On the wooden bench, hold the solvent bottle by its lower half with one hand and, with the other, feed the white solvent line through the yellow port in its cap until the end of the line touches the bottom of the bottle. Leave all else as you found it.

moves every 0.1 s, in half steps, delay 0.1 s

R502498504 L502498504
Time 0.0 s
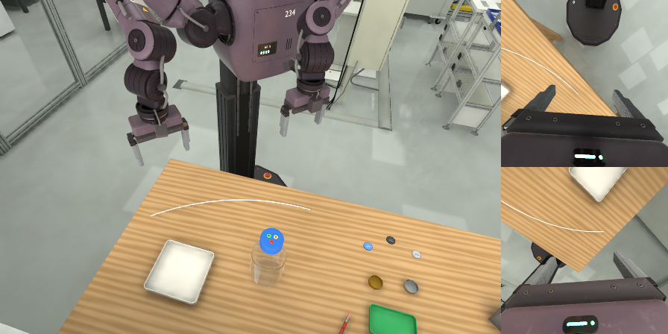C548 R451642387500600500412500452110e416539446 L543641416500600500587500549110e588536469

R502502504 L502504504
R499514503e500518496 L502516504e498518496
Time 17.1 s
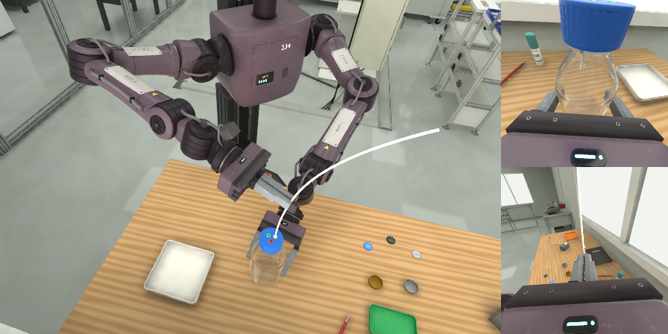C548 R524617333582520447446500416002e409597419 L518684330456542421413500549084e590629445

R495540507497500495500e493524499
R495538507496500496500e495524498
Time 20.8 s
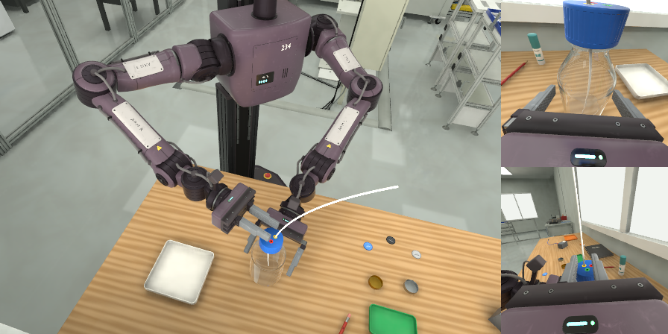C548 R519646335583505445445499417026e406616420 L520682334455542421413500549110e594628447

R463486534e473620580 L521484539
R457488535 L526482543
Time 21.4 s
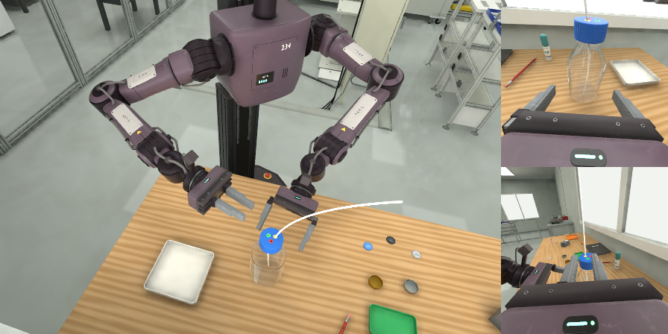C548 R503641347584505445445499416026e400642447 L529676350456542421413500549110e612623455

R472490521 L515488530
R490494507 L506496513
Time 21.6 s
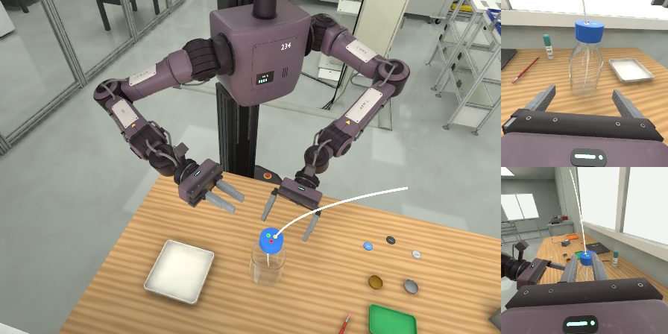C548 R499640349584505445445499416026e400644452 L530675353456542421413500549110e615622458

R498498501
hold
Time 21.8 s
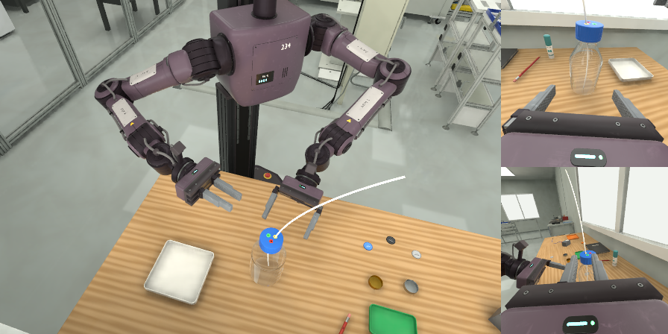C548 R499640349584505446446500416026e400644452 L531675353456542421413500549110e615622458

hold
hold
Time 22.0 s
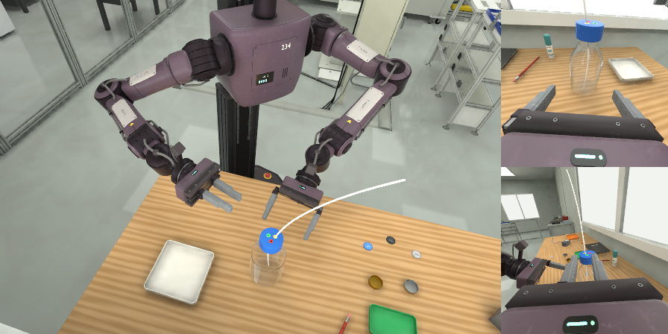C548 R499640349584505446446500416026e400644452 L530675353455542421413500549110e615622458

hold
R502498504
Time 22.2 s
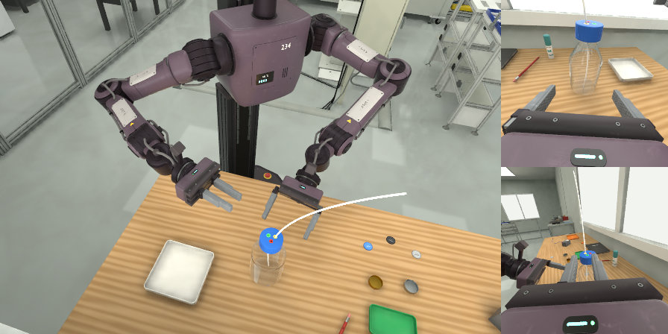C548 R499640349584505446446500416026e400644452 L530675353455542421413500549110e615622458

R504498503
hold
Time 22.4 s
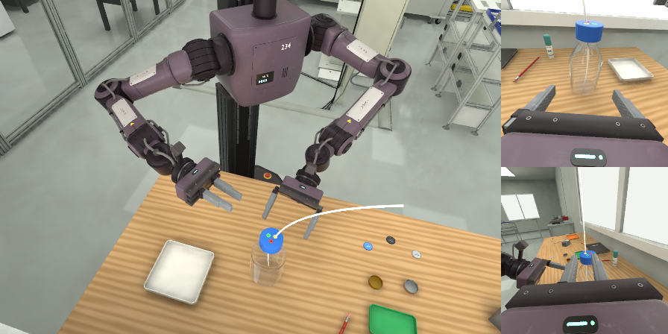C548 R499640349584505446446500416026e400644452 L530675353455542421413500549110e615622458

hold
R500496504
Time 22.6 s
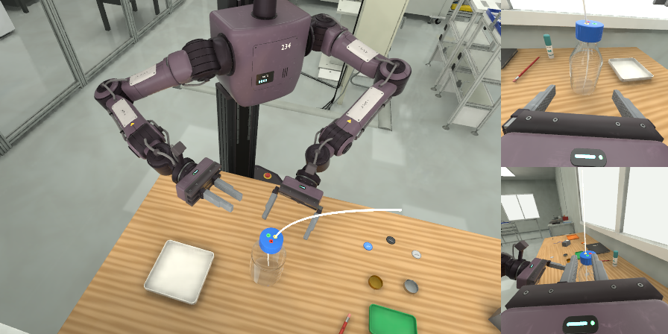C548 R499640349584505446446500416026e400644452 L531675353455542421413500549110e615622458

hold
hold
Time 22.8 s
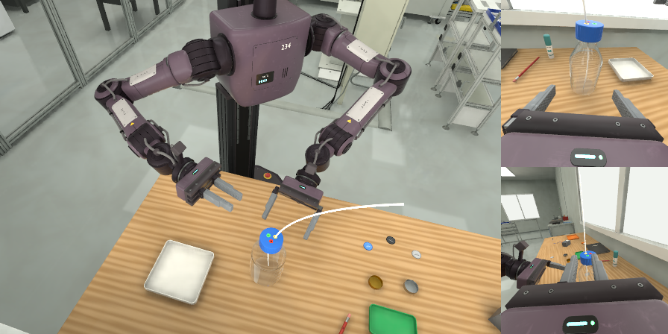C548 R499640349584505446446500416026e400644452 L530675353455542421413500549110e615622458

hold
hold
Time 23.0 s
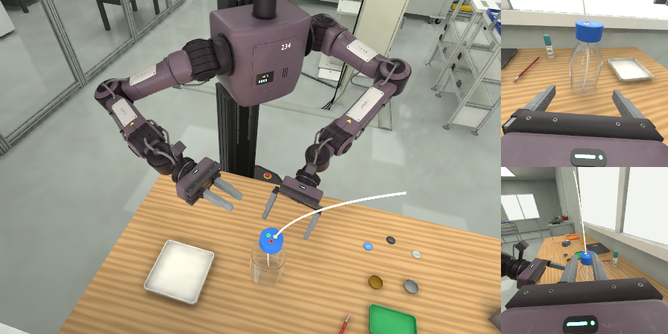C548 R499640349584505446446500416026e400644452 L530675353455542421413500549110e615622458

hold
hold
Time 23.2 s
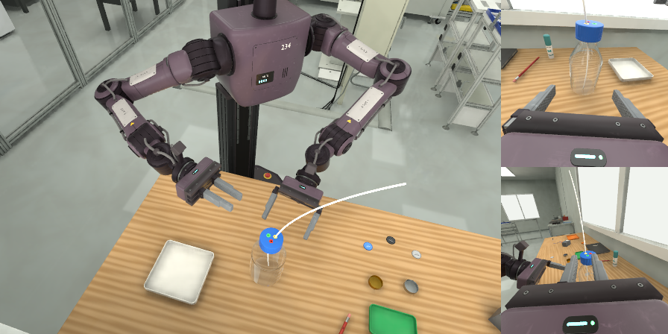C548 R499640349584505446446500416026e400644452 L530675353455542421413500549110e615622458

hold
hold
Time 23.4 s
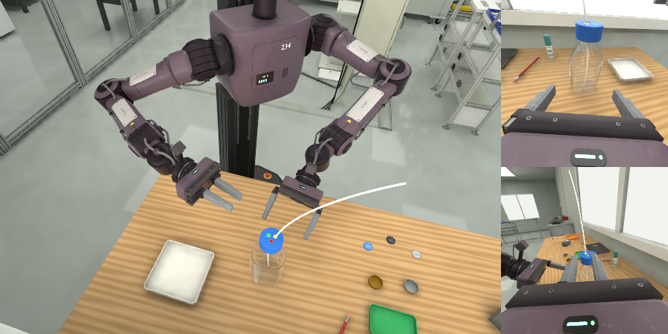C548 R499640349584505446446500416026e400644452 L530675353455542421413500549110e615622458

hold
hold
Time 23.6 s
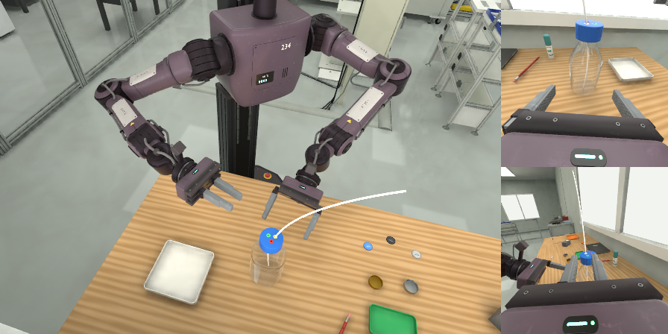C548 R499640349584505446446500416026e400644452 L530675353455542421413500549110e615622458

hold
hold
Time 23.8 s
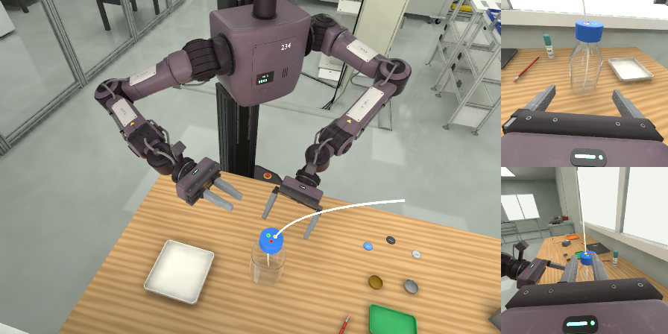C548 R499640349584505446446500416026e400644452 L530675353455542421413500549110e615622458

hold
hold
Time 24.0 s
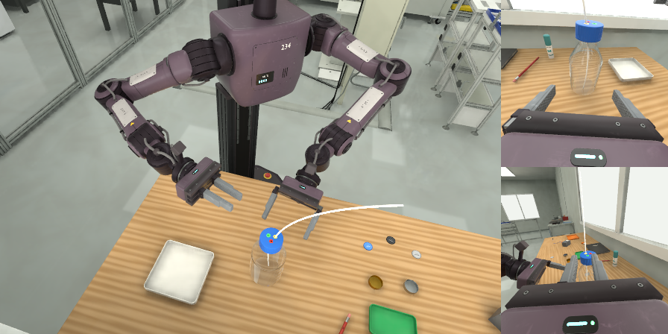C548 R499640349584505446446500416026e400644452 L530675353455542421413500549110e615622458

hold
hold
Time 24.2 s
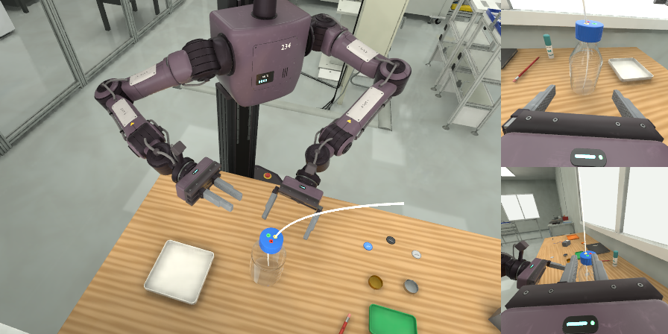C548 R499640349584505446446500416026e400644452 L530675353455542421413500549110e615622458

hold
hold
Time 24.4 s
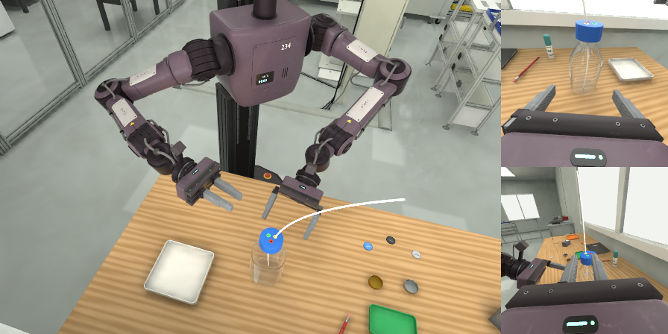C548 R499640349584505446446500416026e400644452 L530675353455542421413500549110e615622458

hold
hold
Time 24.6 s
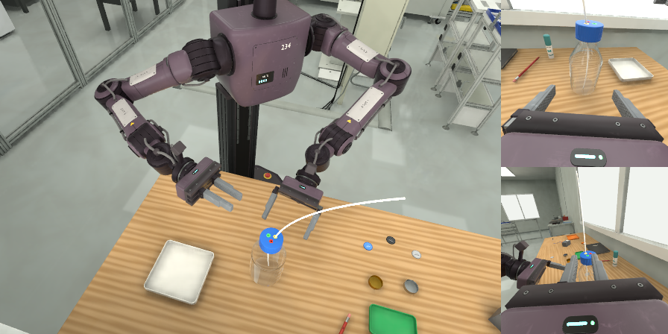C548 R499640349584505446446500416026e400644452 L530675353455542421413500549110e615622458

done
